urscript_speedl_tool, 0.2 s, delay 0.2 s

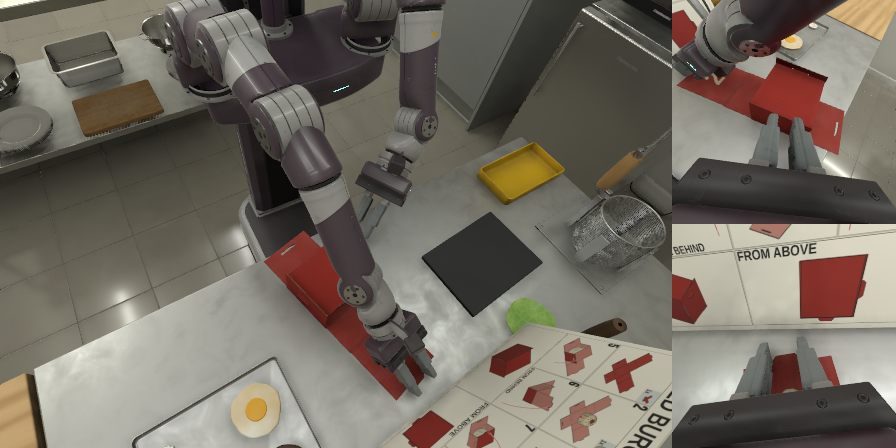R 196 696 103, 54 63 -56, -72 -1 -70, 33. L 86 604 356, -42 59 -69, -86 0 51, 17. Base. Camera 714, 5 85 52, 100 -6 0

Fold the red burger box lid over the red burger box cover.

speedl(in_tool([0.076, 0.003, -0.073, 0.00, 0.00, 0.00]), a=5) # right
rq_move(173) # right
speedl(in_tool([0.000, -0.002, 0.001, 0.00, 0.00, 0.00]), a=5) # left
rq_move(208) # left
set_base([0.000, 0.000, 0.00])
